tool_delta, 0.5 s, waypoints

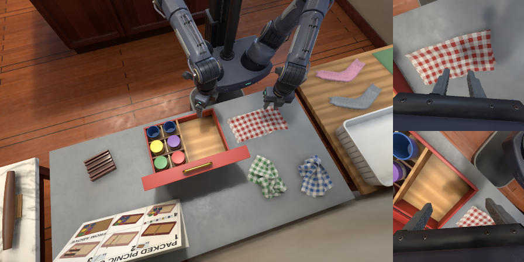R 27 746 426, 1 100 0, 45 -1 89, 104. L 320 791 437, -1 100 -2, 100 1 -6, 34. Base. Camera 1730, -2 93 38, 100 2 0

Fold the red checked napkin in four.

R549477490500501482500 L465430536496501471500 B500500501
